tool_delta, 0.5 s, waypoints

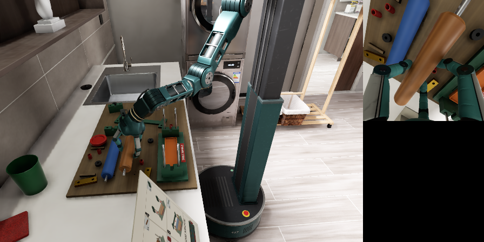R -214 582 671, -18 98 -2, 98 18 7, 58, tips 0 -36 153, 33 19 152, -33 19 152. Base. Camera 672, -1 56 83, 100 2 0

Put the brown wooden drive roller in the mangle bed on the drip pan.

R499524380503501500484t500518494i493496500m507496500 B500500500
